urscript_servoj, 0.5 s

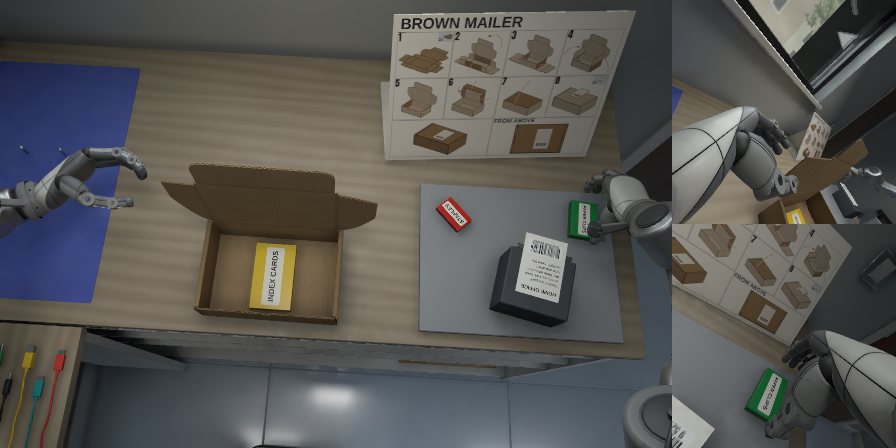R joints 57 54 -99 26 -29 27 142, 766 -584 926, 0 0 -100, 99 -11 0, 89, tips 10 -2 134, 25 104 136, 7 103 135, -12 104 131. L joints 31 36 -8 66 117 -62 6, 715 247 1051, -16 -98 -14, -99 16 0, 42, tips 14 -22 134, 25 -80 135, 6 -80 135, -11 -80 131. Torso joints 873. Base. Camera 378 -117 1882, 33 2 -94, 6 -100 0
servoj([0.9979, 0.9470, -1.7324, 0.4478, -0.5016, 0.4637, 2.4737]) # right
rq_move(37) # right
set_thumb([0.010, -0.002, 0.134]) # right
set_index([0.025, 0.104, 0.136]) # right
set_middle([0.007, 0.103, 0.135]) # right
set_ring([-0.012, 0.104, 0.131]) # right
servoj([0.5497, 0.6366, -0.1412, 1.1523, 2.0464, -1.0820, 0.0962]) # left
rq_move(153) # left
set_thumb([0.014, -0.022, 0.134]) # left
set_index([0.025, -0.080, 0.135]) # left
set_middle([0.006, -0.080, 0.135]) # left
set_ring([-0.011, -0.080, 0.131]) # left
set_torso([0.873])
set_base([0.000, 0.000, 0.0000])

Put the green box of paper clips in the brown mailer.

servoj([1.0039, 0.9553, -1.7413, 0.4754, -0.5154, 0.4457, 2.4927]) # right
rq_move(38) # right
set_index([0.025, 0.103, 0.136]) # right
set_middle([0.007, 0.102, 0.135]) # right
set_ring([-0.011, -0.081, 0.131]) # left
set_base([0.000, 0.000, -0.0002])
